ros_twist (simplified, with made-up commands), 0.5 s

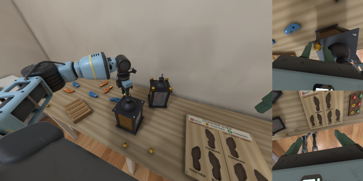R 438 -268 405, 0 0 -100, 0 -100 0, 110. L 547 268 190, -1 1 -100, -53 -85 0, 38. Base. Head 23 40. Camera 172 33 591, 70 30 -65, 39 -92 0

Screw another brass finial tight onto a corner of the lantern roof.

right_twist: {linear: {x: 0.000, y: 0.000, z: 0.000}, angular: {x: 0.00, y: 0.00, z: 0.00}}
right_gripper: {position: 0.110}
left_twist: {linear: {x: -0.034, y: 0.015, z: 0.059}, angular: {x: 0.00, y: 0.00, z: 0.19}}
left_gripper: {position: 0.038}
cmd_vel: {linear: {x: 0.000, y: 0.000}, angular: {z: 0.000}}
head: {pan: 0.00, tilt: 0.00}
